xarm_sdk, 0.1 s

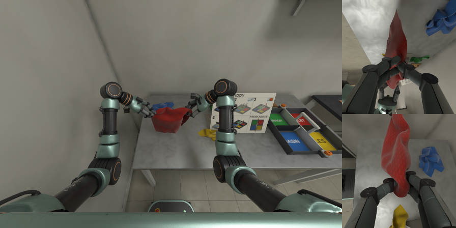R 560 -91 1077, 16 57 -81, 99 -5 16, 0, tips 0 -7 147, 12 5 148, -12 5 148. L 560 102 1076, 17 -64 -75, 99 13 11, 0, tips 0 6 145, 12 -5 148, -12 -6 145. Base. Head 0 49. Camera 134 0 1550, 66 0 -75, 0 -100 0
right.set_servo_cartesian([560.4, -91.4, 1076.5, 168.6, -34.6, 93.9])
right.set_gripper_position(0)
right.move_thumb(0.0, -6.9, 146.8)
right.move_index(11.5, 5.3, 148.0)
right.move_middle(-11.5, 4.7, 148.1)
left.set_servo_cartesian([560.4, 102.3, 1075.9, 171.9, 40.6, 92.3])
left.set_gripper_position(0)
left.move_thumb(0.0, 5.8, 145.3)
left.move_index(11.5, -5.3, 147.9)
left.move_middle(-11.5, -5.9, 145.4)
base.move(0.0, 0.0, 0.0)
head.move(0.0, 48.6)

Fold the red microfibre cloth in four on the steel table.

right.set_servo_cartesian([550.2, -92.3, 1077.3, 168.7, -34.7, 93.9])
right.move_thumb(0.0, 18.5, 132.2)
right.move_index(11.5, -14.4, 137.5)
right.move_middle(-11.5, -16.2, 136.7)
left.set_servo_cartesian([550.7, 101.4, 1076.3, 171.9, 40.6, 91.9])
left.move_thumb(0.0, -14.9, 133.5)
left.move_index(11.5, 15.5, 137.4)
left.move_middle(-11.5, 8.9, 138.3)
base.move(8.7, 0.0, 0.2)
